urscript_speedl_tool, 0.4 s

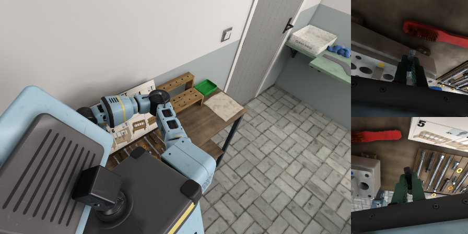R -293 834 495, 7 100 -4, 45 1 90, 10. L -443 891 364, 27 95 -17, 57 -2 82, 10. Base. Camera 1002, 5 76 65, 100 -7 0

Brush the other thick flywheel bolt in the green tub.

speedl(in_tool([0.159, -0.182, 0.093, 0.02, -0.30, 0.18]), a=5) # right
rq_move(255) # right
speedl(in_tool([-0.073, -0.128, -0.204, 0.00, 0.00, 0.00]), a=5) # left
rq_move(255) # left
set_base([0.000, 0.000, 0.000])
